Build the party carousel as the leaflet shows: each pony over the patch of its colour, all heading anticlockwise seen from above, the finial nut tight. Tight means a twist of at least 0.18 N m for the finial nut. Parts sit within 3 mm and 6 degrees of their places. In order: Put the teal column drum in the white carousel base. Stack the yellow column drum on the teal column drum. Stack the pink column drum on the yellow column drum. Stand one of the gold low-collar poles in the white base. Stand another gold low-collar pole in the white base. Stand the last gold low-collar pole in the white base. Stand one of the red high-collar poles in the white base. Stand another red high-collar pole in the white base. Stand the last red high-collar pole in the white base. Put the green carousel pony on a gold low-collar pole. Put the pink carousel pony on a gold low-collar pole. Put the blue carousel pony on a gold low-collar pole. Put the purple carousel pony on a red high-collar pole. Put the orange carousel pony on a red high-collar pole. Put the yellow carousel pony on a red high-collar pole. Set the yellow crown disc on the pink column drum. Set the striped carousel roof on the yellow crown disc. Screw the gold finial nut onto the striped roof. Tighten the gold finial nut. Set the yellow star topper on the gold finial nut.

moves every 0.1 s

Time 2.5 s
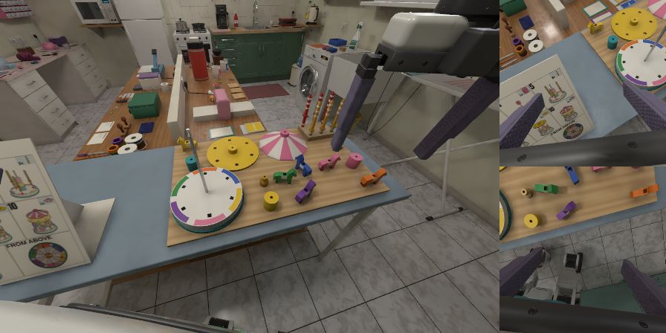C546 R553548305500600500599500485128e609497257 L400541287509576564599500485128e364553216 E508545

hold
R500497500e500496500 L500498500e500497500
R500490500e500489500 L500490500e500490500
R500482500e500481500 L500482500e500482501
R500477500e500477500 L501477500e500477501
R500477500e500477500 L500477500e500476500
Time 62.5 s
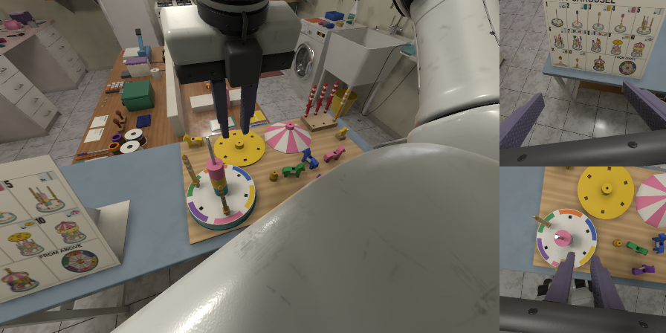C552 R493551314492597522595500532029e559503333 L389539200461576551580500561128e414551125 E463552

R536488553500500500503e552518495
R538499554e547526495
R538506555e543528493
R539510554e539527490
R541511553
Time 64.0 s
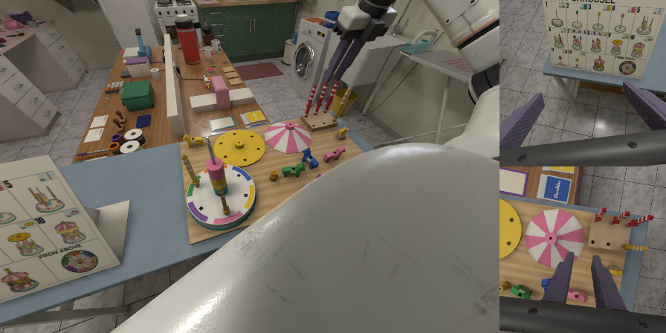C552 R566563390491597522595501532029e605531317 L389539200461576551580500561128e414551125 E463552

R552513537
R550514536
R547517533
R541519529
R527519520
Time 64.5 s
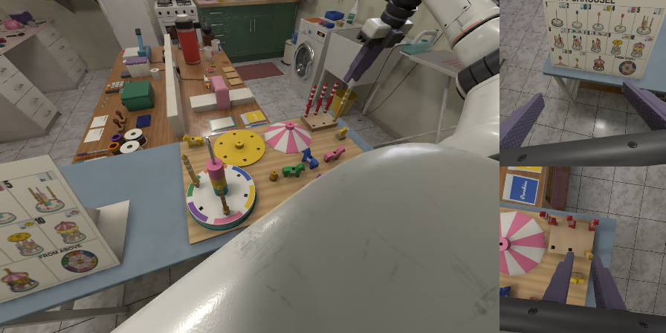C552 R591572406491597522595501532029e601531320 L389539200461576551580500561128e414551125 E463552

R513516511e498498500
R504510505
hold
hold
hold
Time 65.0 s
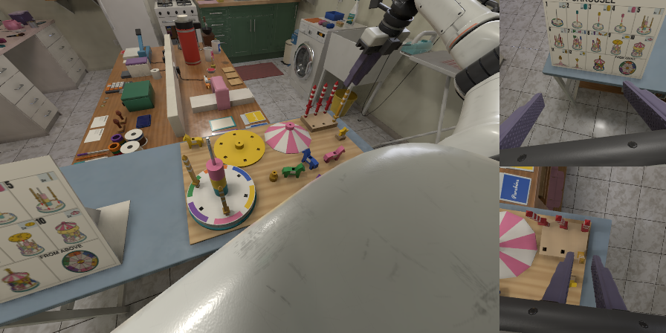C552 R593576408492597523595500531029e601531320 L389540200461576551579500561128e414551125 E463552

R500504500
R500510500
R501520500
R501527500
R500529500
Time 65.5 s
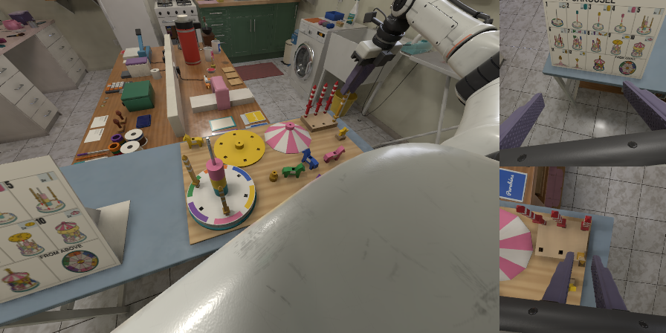C552 R593585408493597523595500531029e603532319 L389540200461576551580500561128e414551125 E463552

R499526500
R500519500
R500512500
hold
hold
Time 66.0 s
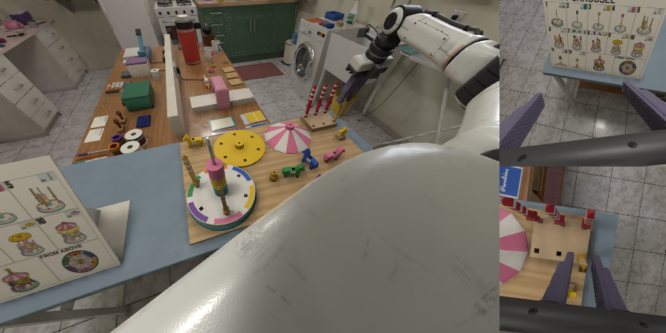C552 R593593408493597523595500531029e604534318 L389540200461576551580500561128e414551125 E463552

R500500500
R500500500500500500471
hold
hold
hold
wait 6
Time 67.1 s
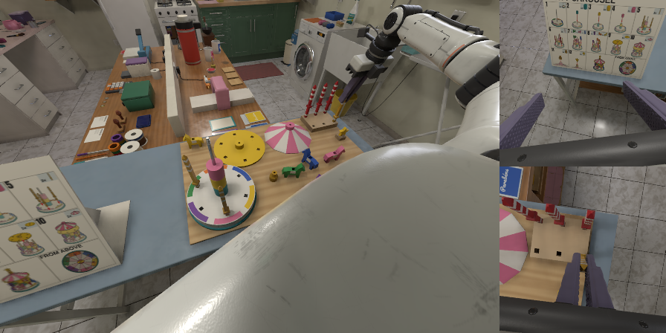C552 R593593408493597523595500531009e604534318 L389540200461576551579500561128e414551125 E463552

R500491500
R499481499
R495473496
R488471491500498500500
R473474480500496501500
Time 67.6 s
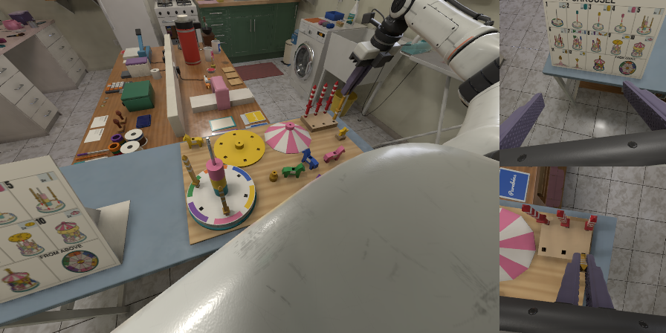C552 R591582406492597523595500532009e604533318 L389540200461576551579500561128e414551125 E463552

R458480469500494500500
R449486462499493500500
R446491460498492501500
R445495459498491501500
R444497458499491501500
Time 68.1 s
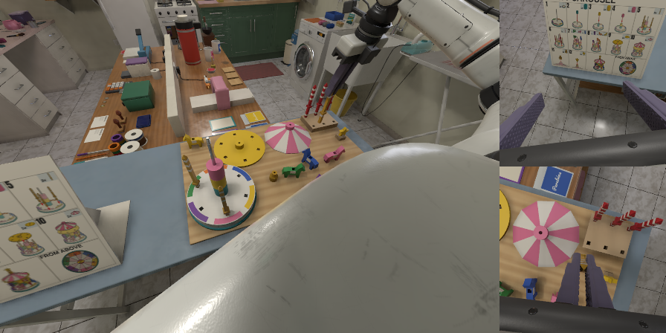C552 R565575387490597523590499544009e609534312 L389540200461576551579500561128e414551125 E463552

R443498458499492501500
R444500458499492501500
R444501459498492501500
R444501459498492501500
R444502459499491500500e482491518 Le499500500
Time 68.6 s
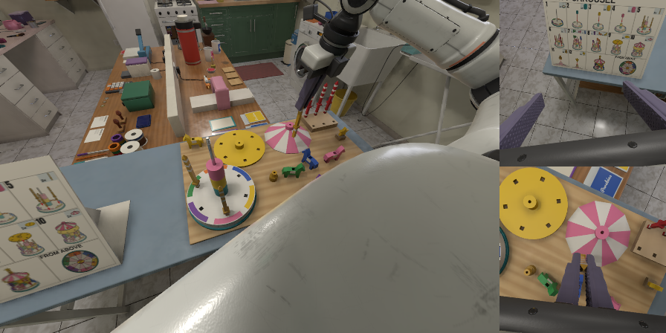C552 R535574365487597521582499557009e606533316 L389540200461576551579500561128e414551125 E463552

R444502459499491500500
R444501459499492501500
R447504460499492501500
R449505462499492501500
R450506463499493501500
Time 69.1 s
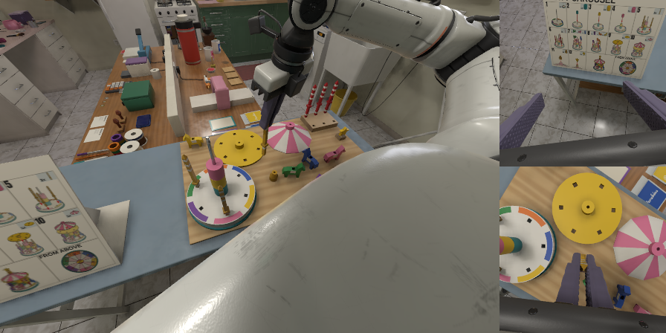C552 R506575344484597518573499568009e590526328 L389539200461576551579500561128e413551125 E463552

R452508465499493501500e458487520
R458510469499494500500
R472512479499496501500
R486513489500498501500
R496508496
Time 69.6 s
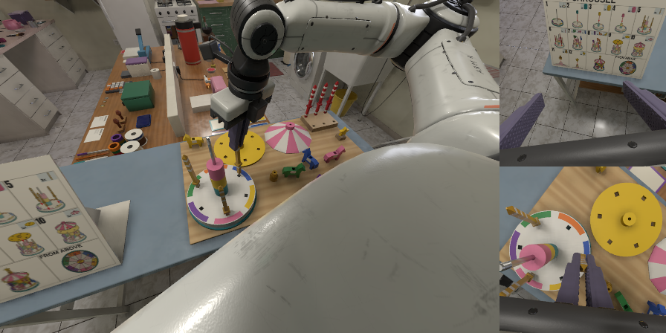C552 R488581330482597516567500574009e573523336 L389540200461576551579500561128e414551125 E463552

hold
hold
R500501501499500500500
hold
R500502501499499500500
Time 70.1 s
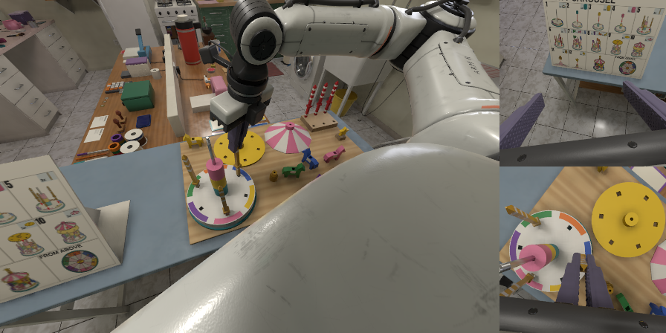C552 R488582330482597516567500575009e573523336 L389540200461576551579500561128e414551125 E463552

R500504500
R501505500
R501505500
R500506500
R499506500
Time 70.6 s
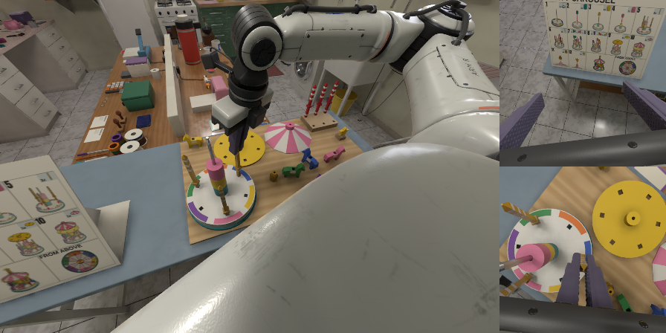C552 R488585330482597515566501575009e573524336 L389540200461576551579500561128e414551125 E463552

R500506500
R500506500
R500505500
R500505500
R500506500
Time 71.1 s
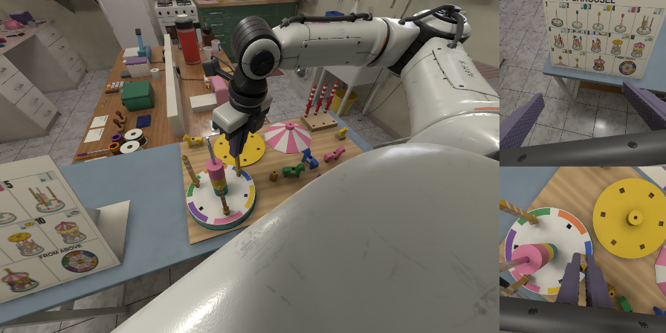C552 R488588330482597515566501575009e573526336 L389540200461576551579500561128e414551125 E463552

R500506500
R500505500
R500503500
hold
hold
R500501500500500500517
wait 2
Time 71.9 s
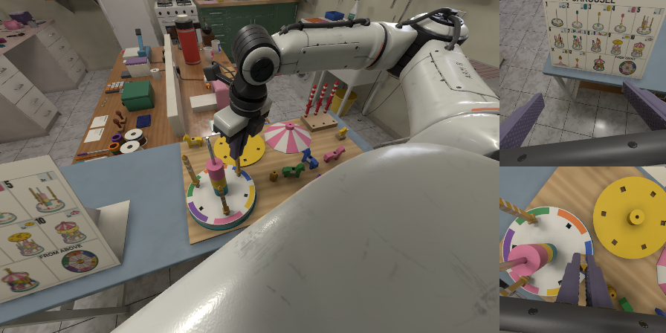C552 R488590330482597515566501575009e574526336 L389540200461576551579500561128e414551125 E463552

hold
hold
hold
hold
hold
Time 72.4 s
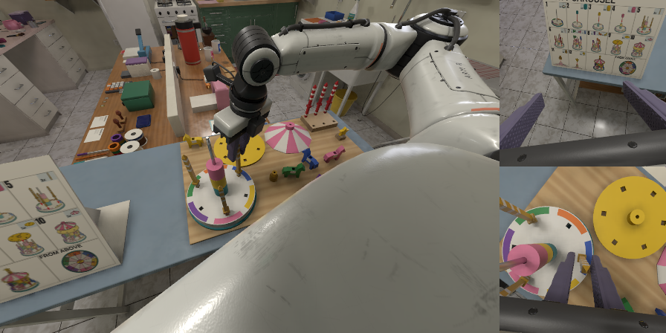C552 R488590330482597515566501575026e574526336 L389540200461576551579500561128e414551125 E463552

hold
hold
hold
R500490500
R500478500
R502461501e499483497
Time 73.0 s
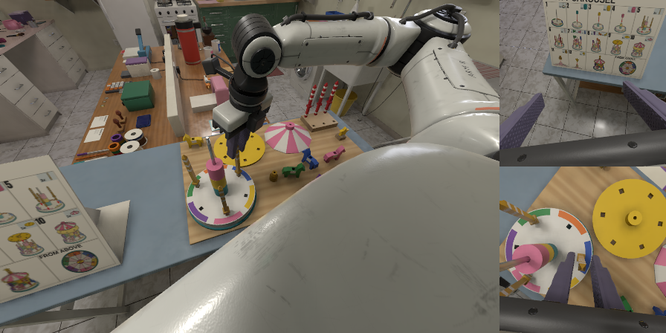C552 R488585330482597515566501575026e574525336 L389540200461576551579500561128e414551125 E463552

R504447504500501499500e500477496
R510439507500502500500
R517439512500503500503
R528447519500505500500
R538460526500506499500
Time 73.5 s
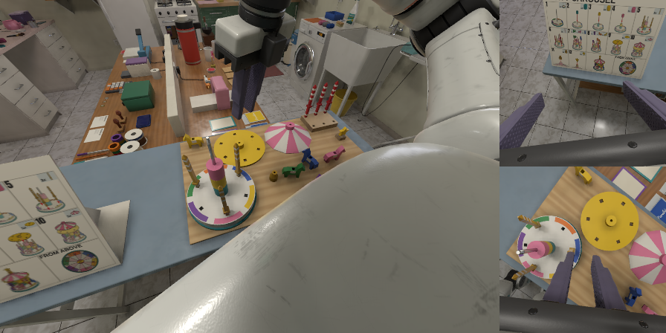C552 R496555335482597516569501572029e578516332 L389540200461576551579500561128e414551125 E463552

R548479533500507499500
R553496538500508499500
R554508541500509500500
R553514543501509500500
R551516545501510499500
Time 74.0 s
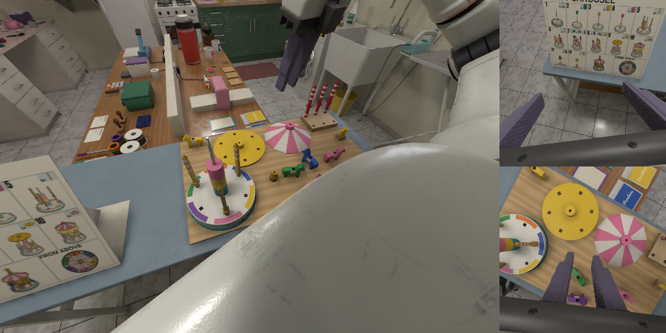C552 R523552356484597518579502561029e596525324 L389540200461576551580500561128e414551125 E463552

R548516548501510499500
R544516552501509499500
R541516555501509499500
R537516558501509499500e497499502
R534516559501509499500e491494507
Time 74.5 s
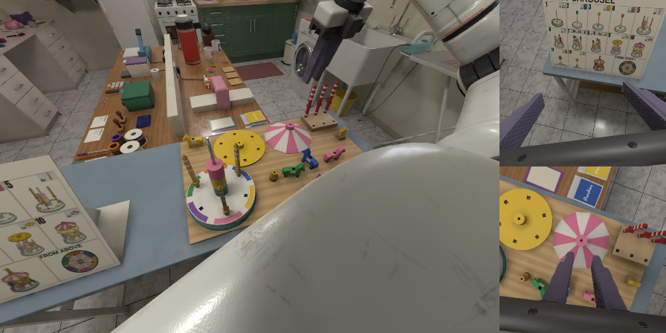C552 R546561383488597520588502547029e600529321 L389540200461576551580500561128e414551125 E463552

R531516560502509499500
R529518559502509499500
R526521555502508499500
R523523548502507498500
R515523532502505498500
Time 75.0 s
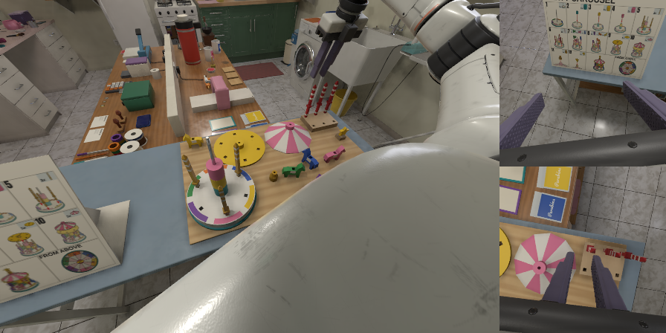C552 R561570412491597521594501534029e588526329 L389539200461576551580500561128e414551125 E463552

R507520517502503499500
R503511507
hold
hold
hold
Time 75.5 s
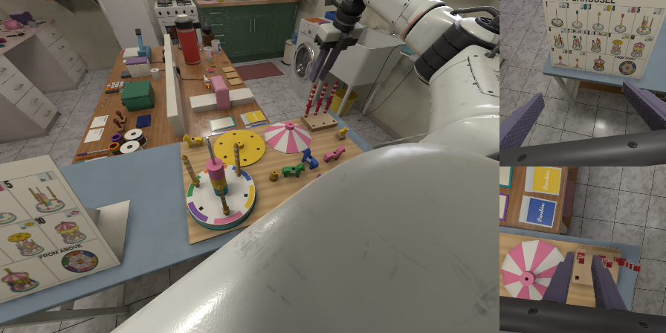C552 R563576417492597523595500531029e587527330 L389540200461576551579500561128e414551125 E463552

R499505500
R499511500
R500520500
R500527500
R500529500
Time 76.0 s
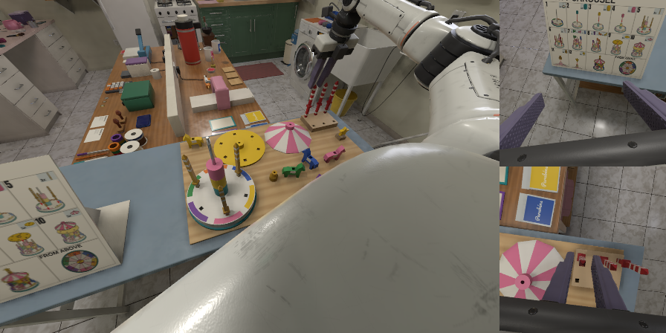C552 R563584417492597523595500531029e588530330 L389540200461576551580500561128e414551125 E463552

R500527500
R500520500
R500512500
R500505500
hold
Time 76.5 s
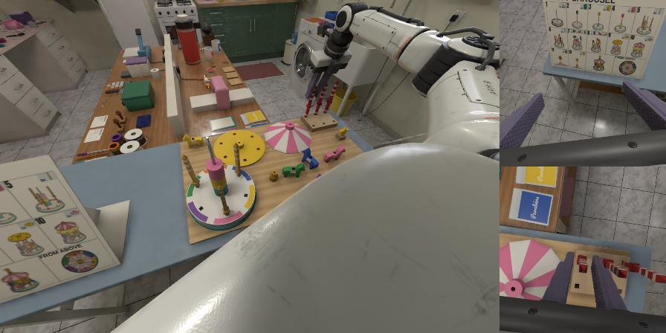C552 R563593417492597523595500531029e589533329 L389539200461576551580500561128e414551125 E463552

hold
R500500500500500500471
hold
hold
hold
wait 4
